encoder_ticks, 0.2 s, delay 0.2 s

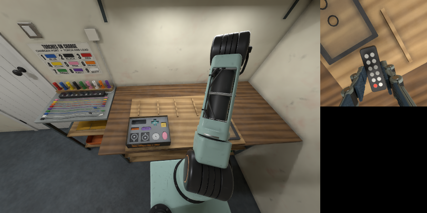R joints 17 49 -22 75 19 59 -25, 554 -298 147, 0 0 -100, 29 96 0, 33. Torso joints 395. Base. Camera -4 130 725, 62 -4 -78, -7 -100 0
2236,2610,1799,2904,2267,2716,1766,33,395,0,0,2048

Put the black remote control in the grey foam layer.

2162,2504,1843,3091,2216,2627,1663,25,395,0,0,2048
